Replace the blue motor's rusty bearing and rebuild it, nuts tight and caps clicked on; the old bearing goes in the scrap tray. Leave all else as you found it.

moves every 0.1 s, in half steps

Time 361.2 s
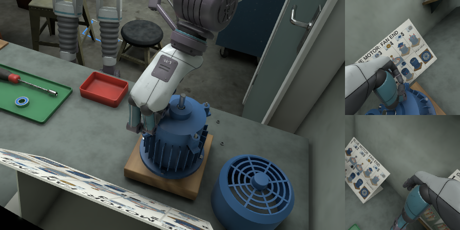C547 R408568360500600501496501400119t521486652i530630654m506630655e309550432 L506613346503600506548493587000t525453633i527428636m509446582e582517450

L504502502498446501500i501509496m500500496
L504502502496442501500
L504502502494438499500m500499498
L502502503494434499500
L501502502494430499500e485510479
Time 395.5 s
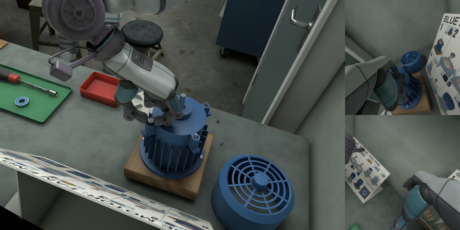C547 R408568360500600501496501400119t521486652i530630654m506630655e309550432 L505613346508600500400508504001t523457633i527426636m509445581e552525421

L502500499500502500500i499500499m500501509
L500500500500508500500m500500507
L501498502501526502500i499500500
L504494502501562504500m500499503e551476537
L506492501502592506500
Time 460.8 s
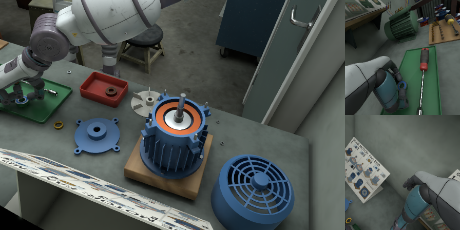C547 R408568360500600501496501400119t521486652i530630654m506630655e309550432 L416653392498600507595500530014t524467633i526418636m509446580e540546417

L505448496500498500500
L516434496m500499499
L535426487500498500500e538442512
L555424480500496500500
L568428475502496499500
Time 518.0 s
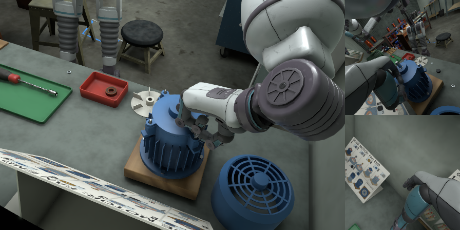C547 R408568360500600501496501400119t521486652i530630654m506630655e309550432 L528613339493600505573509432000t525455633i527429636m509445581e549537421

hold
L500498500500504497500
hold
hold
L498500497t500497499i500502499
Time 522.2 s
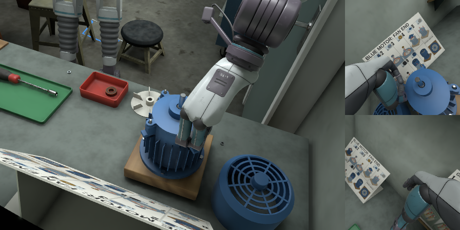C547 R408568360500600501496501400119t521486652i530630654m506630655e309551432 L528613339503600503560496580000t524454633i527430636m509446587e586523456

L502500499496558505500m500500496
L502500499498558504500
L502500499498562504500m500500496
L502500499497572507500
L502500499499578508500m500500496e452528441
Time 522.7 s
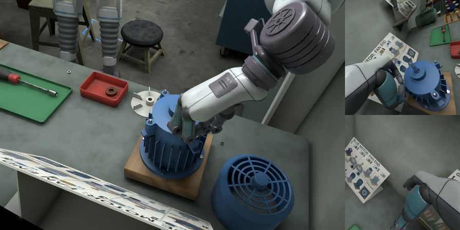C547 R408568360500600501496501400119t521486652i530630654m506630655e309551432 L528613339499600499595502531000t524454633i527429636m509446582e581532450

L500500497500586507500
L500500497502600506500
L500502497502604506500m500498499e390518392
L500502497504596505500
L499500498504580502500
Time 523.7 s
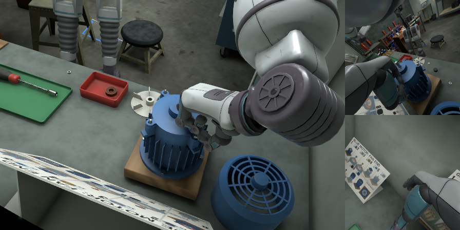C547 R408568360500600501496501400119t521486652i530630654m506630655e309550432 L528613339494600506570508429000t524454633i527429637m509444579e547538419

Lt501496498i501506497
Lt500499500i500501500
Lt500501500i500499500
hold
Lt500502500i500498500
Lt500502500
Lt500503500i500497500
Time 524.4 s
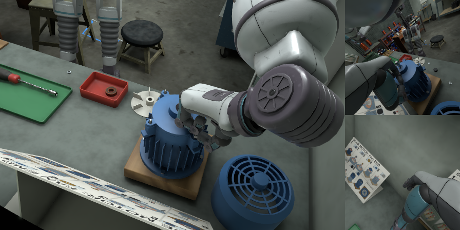C547 R408568360500600501496501400119t521486652i530630654m506630655e309550432 L528613338494600506570508429000t524456633i527428637m509444579e546538419

Lt500502500m500501506
Li500498499m500502509
Lm500502509
L502500499500498500500m500500507
L502500499500492500500m500500505
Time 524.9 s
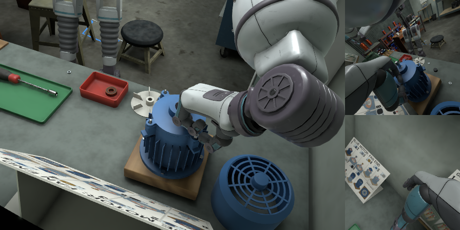C547 R408568360500600501496501400119t521486652i530630654m506630655e309550432 L528613338494600506570508429002t524458633i527425636m509446589e546538419

L501498502500472500500e534492520
L501494502499438498500
L504492502496408495500i500501500
L505494504496394495500m500499501e626484606
L504494505496392495500
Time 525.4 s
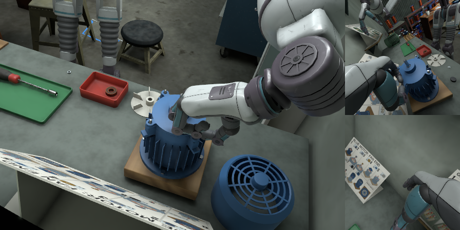C547 R408568360500600501496501400119t521486652i530630654m506630655e309550432 L529612338497600502599503483001t524458633i527426636m509446592e567536435

L500494503498402497500
L497498502498412497500e568474581
L496500501498422497500
L498498501498432497500
L500500503500438497500e527470537
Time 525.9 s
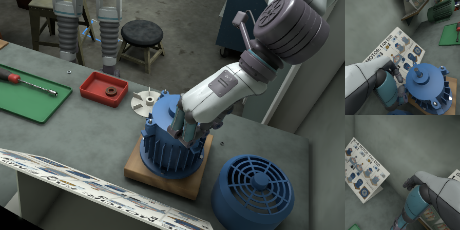C547 R408568360500600501496501400119t521486652i530630654m506630655e309550432 L529612338502600502581497559002t524458633i527426636m509445593e583529453

L500498503500442497500
L498500501500444497500
L498502501500444497500
L500502500502444499500
L498504501502446499500
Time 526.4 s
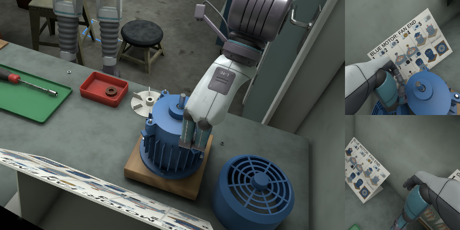C547 R408568360500600501496501400119t521486652i530630654m506630655e309550432 L529612339502600506540494592002t524458633i527426636m509445593e586522457

L500506503503454498500e500504500
L500504500500466497500
hold
L500500500499496498500
hold
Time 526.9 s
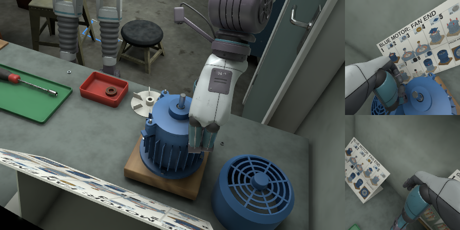C547 R408568360500600501496501400119t521486652i530630654m506630655e309550432 L529613339501600507515493599002t524458633i527426636m509445593e586523457

hold
Lt500498501i500503500
Lt500496501i500505500
Lt500496500i500505500
L500500500t500495500i500501500
Lt500496500i500500499
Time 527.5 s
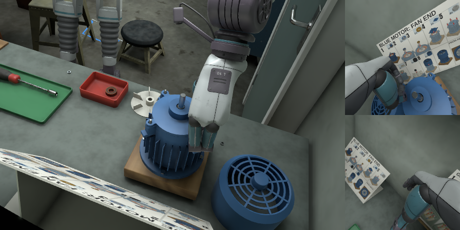C547 R408568360500600501496501400119t521486652i530630654m506630655e309550432 L528613339501600507515493599000t524454634i527429636m509445593e586523457

Lt500500499i501503498
Lt500498498i501506497m500500498
Lt501496496i502510495m500501496
Lt501493496i502510495
Lm500500496
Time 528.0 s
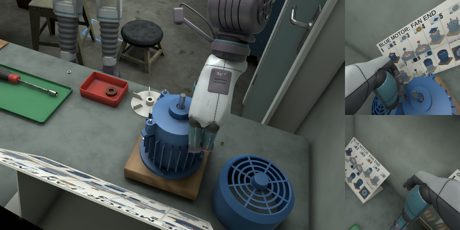C547 R408568360500600501496501400119t521486652i530630654m506630655e309550432 L529613339501600507515493599000t524454633i527429636m509446590e586523457

L500500503500502500500m500500496
L498500501500508500500m500500496
L500500500498520501500m500500496
L500500500498538501500
L500500500497552502500m500500496
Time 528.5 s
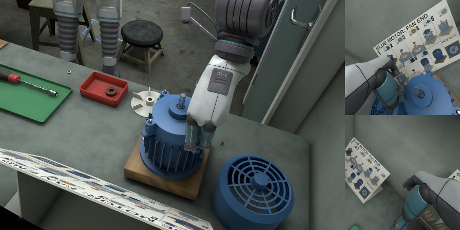C547 R408568360500600501496501400119t521486652i530630654m506630655e309550432 L529613339502600506531494595000t524454633i528429636m509446584e586523457

L500500500497556502500
L500500500497556502500m500500496
L500500500496558505500
L500500500496560505500
L502500499498560504500m500499499
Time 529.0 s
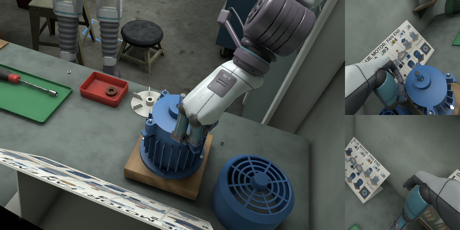C547 R408568360500600501496501400119t521486652i530630654m506630655e309550432 L528613339502600501575498566000t524454633i528429636m509446579e585529455

L502500499499566506500
L502500499499574506500e461528449
L500500497497580507500
L500502497500592507500e424522415
L500502497503604508500
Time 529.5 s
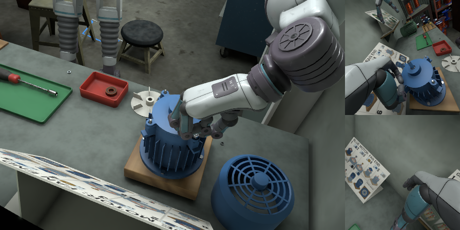C547 R408568360500600501496500400119t521486652i530630654m506630655e309550432 L528613338496600499600504499000t524453633i528429636m509445579e573537441

L500500497504600505500
L498500497504590502500e389502407
L499500498504570499500
L499500498505550496500
L500500500504528495500
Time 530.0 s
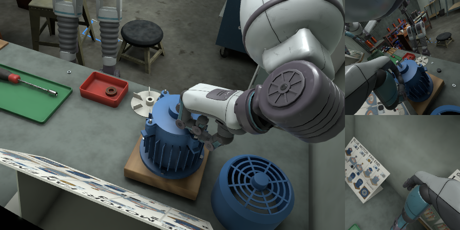C547 R408568360500600501496501400119t521486652i530630654m506630655e309550432 L528613338492600505573509432000t524454633i528429636m509445579e549539421

L500500500502512496500
hold
hold
Lt501494497
Lt500497499i500504498
Lt500501500i500499500
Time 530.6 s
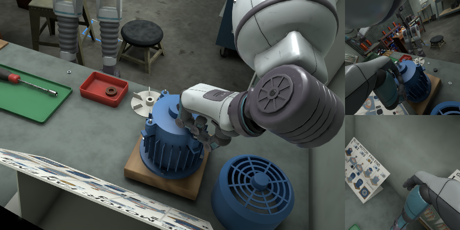C547 R408568360500600501496501400119t521486652i530630654m506630655e309550432 L528613338494600506569508428000t524454633i528428636m509445579e546539419

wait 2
Lt500502500i500497500m500500502
Lt500503500i499497499m500501507
Lm500502509
Lm500501509
L500500500500494500500m500500507
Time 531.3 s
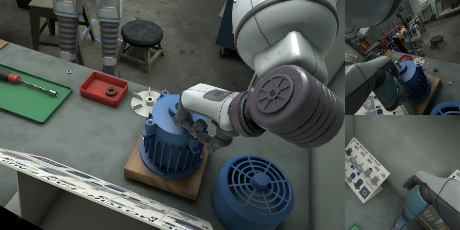C547 R408568360500600501496501400119t521486652i530630654m506630655e309550432 L528613338494600506570508429001t524457633i527425635m509446589e546539419

L500500500500488500500
L502498499499460498500m500499503
L502492499498424497500e595492570
L507492503496400495500e625484598
L506494505496390495500e625482612
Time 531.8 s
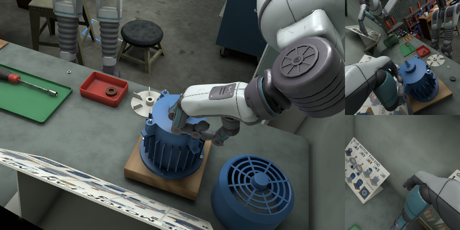C547 R408568360500600501496501400119t521486652i530630654m506630655e309550432 L529612338497600502598503481002t524457633i527425635m509445593e563537431

L502498506496396495500e606484609
L498494501496408495500
L496498501498416497500
L498502501499424498500e548472559
L501498502499434498500
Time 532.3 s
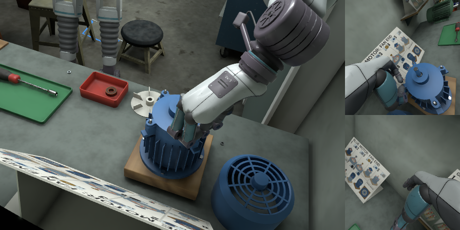C547 R408568360500600501496501400119t521486652i530630654m506630655e309551432 L529612338502600502581497558002t524457633i527425635m509445593e582531452

L501496502499438498500
L500500503500440497500
L498502501502442496500
L498502501502442496500e506474508
L497502500500444497500
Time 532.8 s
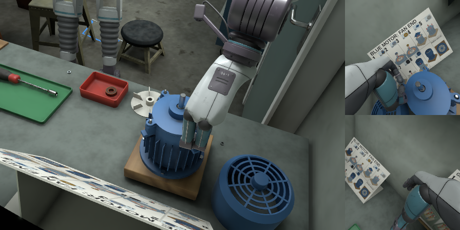C547 R408568360500600501496501400119t521486652i530630654m506630655e309550432 L529612339502600506539494592002t524457633i527425635m509445593e586524457

L498504501500450497500e501506502
L501508502502460499500
L501506502502476499500
L500500497499492498500
L499500498
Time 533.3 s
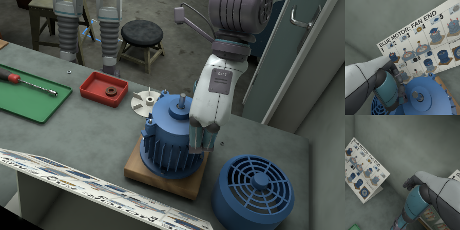C547 R408568360500600501496501400119t521486652i530630654m506630655e309550432 L529613339501600507515493599002t524457633i527425635m509445593e586525457

hold
Lt500499501i500501500
Lt500496500i500505500
Lt500495500
Li501505500
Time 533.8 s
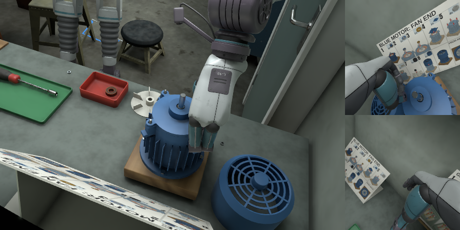C547 R408568360500600501496501400119t521486652i530630654m506630655e309550432 L528613339501600507515493599000t524454633i527429636m509445593e586525457

Lt500497500i500500499
Lt501499499i501503498
Lt501496497i501506496m500500496
Lt501494496i501509496
Lt501493496m500500496
Li502509496m500500496
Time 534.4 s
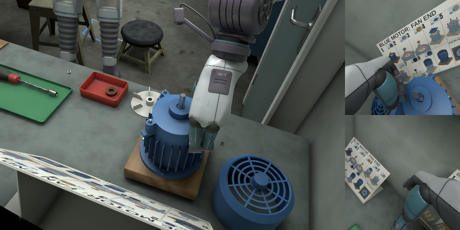C547 R408568360500600501496501400119t521486652i530630654m506630655e309550432 L529613339501600507515493599000t525454633i527429636m509445588e586525457

Lm500500496
L500500503500506500500m500500496
L498500501500514500500m500500496
L498500501498532501500
L498500501497548502500m500500496
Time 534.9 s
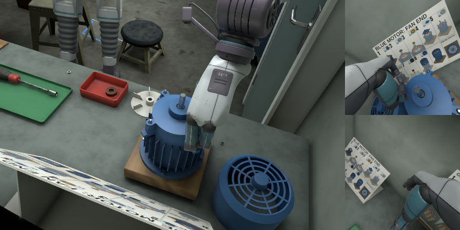C547 R408568360500600501496501400119t521486652i530630654m506630655e309550432 L529613339502600506532494595000t525454633i528429636m509445582e587526458

L498500501497556502500
L500500500497558502500
L500500500497558502500m500499498
L500500500496558505500
L500500500496560505500
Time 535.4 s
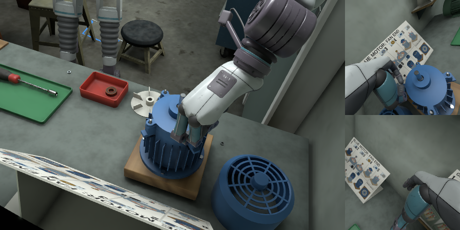C547 R408568360500600501496501400119t521486652i530630654m506630655e309550432 L528613339501600501577499564000t524454633i528429636m509444579e585531456

L502500499498564504500
L502500499499572506500
L502500499499578506500
L500502497499588506500e431520421
L500502497500600507500
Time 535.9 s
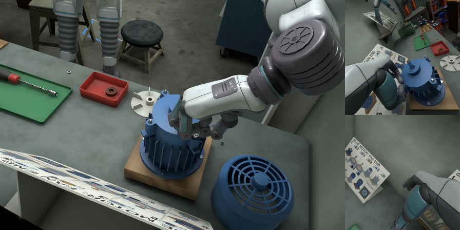C547 R408568360500600500496500400119t521486652i530630654m506630655e309550432 L528613338495600499600505495000t524454633i528429636m509444578e574539443

L500502497502602506500
L500500497504594502500e386502400
L499500498504578499500
L499500498505556496500
L500500500504534495500
